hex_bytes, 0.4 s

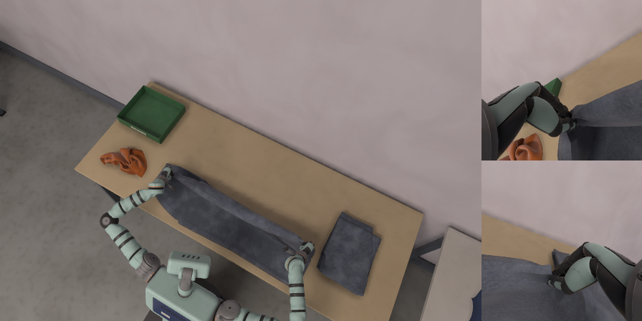R 370 1771 389, 7 90 43, 84 -29 46, 0, tips 16 23 104, 17 37 104, 4 35 104. L -362 1790 789, 18 94 29, -5 30 -95, 0, tips 14 -20 104, 17 -31 101, 4 -32 102. Base. Camera 2741, 2 90 44, 100 -2 0

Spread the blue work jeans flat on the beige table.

7196A68E26FB8A17D7FFF8008008008008008008008008007679308C59268687EDFFF800800800800800800800800800800800800
